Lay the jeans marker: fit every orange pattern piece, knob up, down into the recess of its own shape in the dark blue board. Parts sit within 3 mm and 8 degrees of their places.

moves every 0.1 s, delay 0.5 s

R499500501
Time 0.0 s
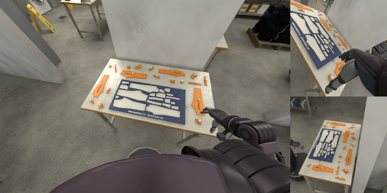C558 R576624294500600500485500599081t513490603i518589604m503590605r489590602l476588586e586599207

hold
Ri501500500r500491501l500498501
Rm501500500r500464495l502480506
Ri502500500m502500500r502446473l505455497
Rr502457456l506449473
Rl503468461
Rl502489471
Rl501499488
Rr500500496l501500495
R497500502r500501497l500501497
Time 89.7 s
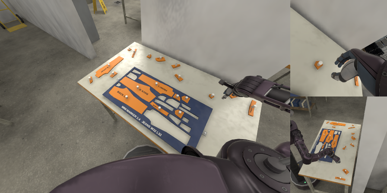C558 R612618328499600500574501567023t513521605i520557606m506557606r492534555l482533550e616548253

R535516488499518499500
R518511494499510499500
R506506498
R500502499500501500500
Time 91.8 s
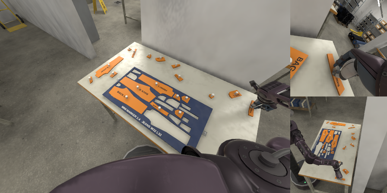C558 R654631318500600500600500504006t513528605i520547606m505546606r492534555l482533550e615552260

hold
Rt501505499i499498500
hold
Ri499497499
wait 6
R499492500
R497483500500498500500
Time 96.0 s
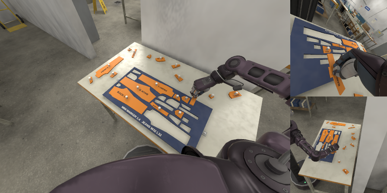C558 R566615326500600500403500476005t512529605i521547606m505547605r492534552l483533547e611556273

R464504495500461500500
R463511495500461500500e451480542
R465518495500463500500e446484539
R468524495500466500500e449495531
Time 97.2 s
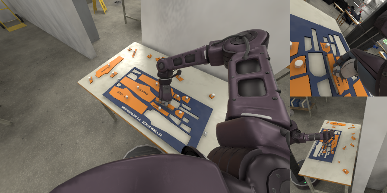C558 R528626321500600499511499401005t512529605i521547606m505547605r492534552l483533547e567545317

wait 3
R500501499
R500503499
R500506499
R500508499
R499506499
R499502499
hold
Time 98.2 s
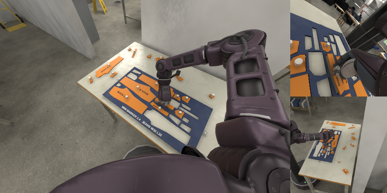C558 R528627321500600500511500401005t512529605i521547606m505547605r492534552l483533547e567545317

hold
hold
hold
hold
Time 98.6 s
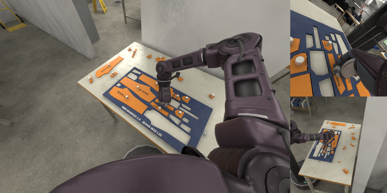C558 R528630321500600499511499401005t512529605i521547606m505547605r492534552l483533547e567547317

Rt500502500i500498500m500499500
Rt500501500i500499500m500499500
R499498499t500498500i500502500m500502500
R500497499500501500500t500496500i500505500m500504500
R503491499500503500500t500491499i501511499m500511499r500500501l500500501
R508483500501507500500t500493499i499510499m500509500r500500502
R518475502501517500500t500496499i499506499e527483486
R530473504500527500500r500500502l500500502
R538481506500534500500t501501500
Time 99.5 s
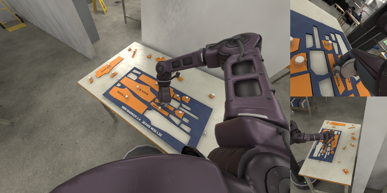C558 R528629321500600500511500401007t512528605i521547606m505547605r492534552l483533547e567547317

R542492507500537500500i500499500
R543498507500539500500r500500501e541503466
R543500506500538500500e538508464
R543499506500538499500e537514460
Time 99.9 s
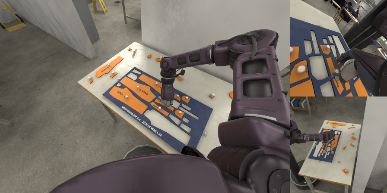C558 R532623322500600500498500400024t512521604i520558605m505557605r492534553l482533548e574543314

R544500506500539499500e533516459
R544500507500539499500e527514462
R543500507500539500500e522511463
R543499507500538500500e518508466
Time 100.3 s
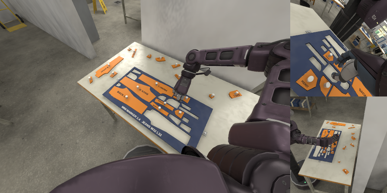C558 R549618325499600500448500414023t513522604i520557605m505557605r492534555l482533550e592542301

R543499507500539500500
R543500507500539499500
R544500507500539499500
R543499507501538499500
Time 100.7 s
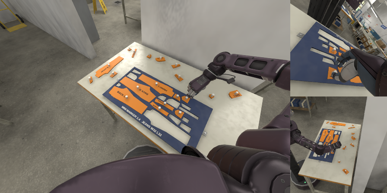C558 R567618329500600500410500455023t513522604i520557605m505557605r492534555l482533550e605547285

R543499508501538499500
R542500507500538500500
R543500507500539500500
R544500507500539499500
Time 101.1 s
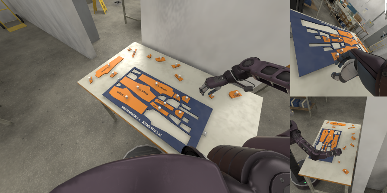C558 R586618332500600499401500511023t513522604i520557605m505557605r492534555l482533550e612551271

R543499508500538499500
R542500508500539499500
R542502507500538499500
R539509507500536499500
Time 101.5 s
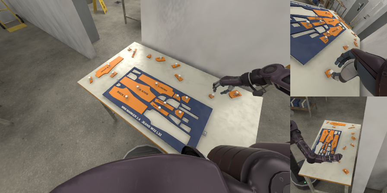C558 R604618335499600500421500562023t513522604i520557605m505557605r492534555l482533550e615552262

R534515507500532499500
R523515505500522499500
R512512502500512499500
R503506501
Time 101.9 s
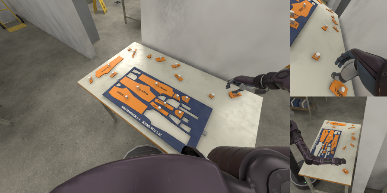C558 R623618339499600499467500594023t513522604i520557605m505557605r492534555l482533550e615553257

R500502500500501499500
hold
hold
hold
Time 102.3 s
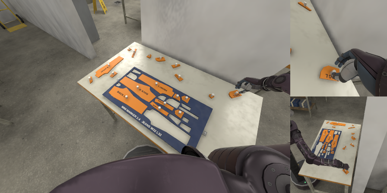C558 R638623341499600500512500599023t513522604i520557605m505557605r492534555l482533550e615553261

hold
hold
R497499500
hold
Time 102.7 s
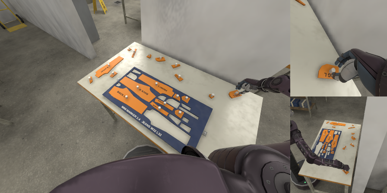C558 R640625341500600500516500599023t513522604i520557605m505557605r492534555l482533550e615553262

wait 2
R499504500t500504500i500495500m500495500
R499509500
R498512500t500504500i500495500m500495500
R498511500t500503500i500495500m500495500
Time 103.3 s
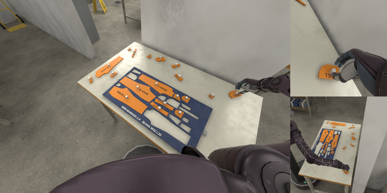C558 R639625342500600500515500599023t513522604i520557605m505557605r492534555l482533550e615553262

R499509499t500503500i500495500m500495500
R499505499t500503500i500495500m500495500
Rt500504500i500494500m500495500
Rt500502500i500494500m500495500
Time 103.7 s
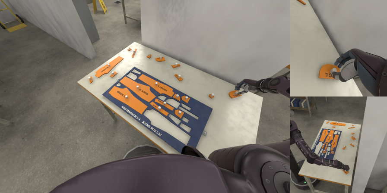C558 R639628342500600500515500599015t513525604i520553605m505553605r492534555l482533550e614554264

Rt500502499i499498499m500499499
Rt500505498i499499498m500499498r500500498l500500499
Rl500500498
Rr500500498
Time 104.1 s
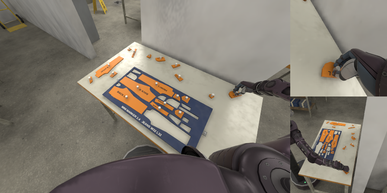C558 R639631342500600500515500599008t513528604i520548606m505548605r492534555l482533550e614554265

Rt501504499r500500498l501501498
hold
Rr500500498l501499500
Ri499498500l501499500
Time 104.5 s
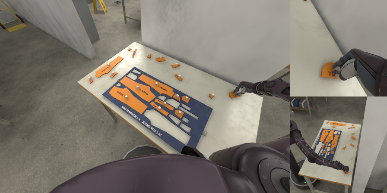C558 R639631342500600500515500599006t513528604i520545606m505547605r492534555l482533550e614554266

hold
Rt500503499
hold
hold
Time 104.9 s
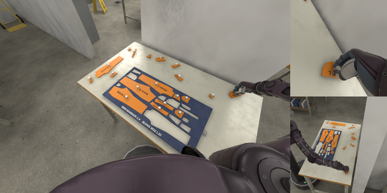C558 R639631341500600500515500599005t513529604i520546605m505548605r492534552l483534547e614554266

hold
hold
hold
hold
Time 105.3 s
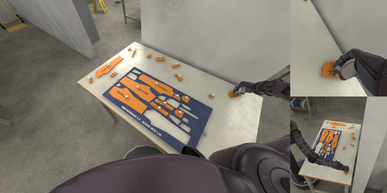C558 R639631341500600500515500599006t513529604i520546606m505548605r492534551l483532547e614554266

R498491499500501500500
R496482497500502500500
R489476490500506500500
R483473482500510500500
R480473477500514500500
R473480469500519500500
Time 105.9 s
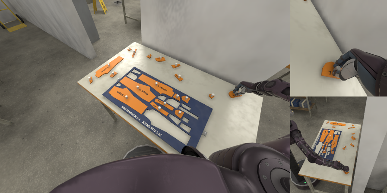C558 R639631341500600500515500599006t513529604i520546606m505548605r492534551l483532547e614554265

R467488461499524500500
R462493457500528500500
R460496455500530500500
R467499463500524500500
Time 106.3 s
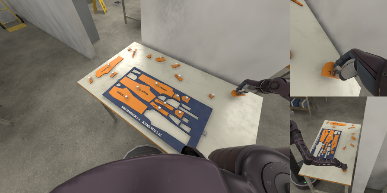C558 R635621336500600500526500597006t513529604i520546606m505547605r492534551l483532547e616553255

R479500477500515500500
R490502489499507501500
hold
R498501500
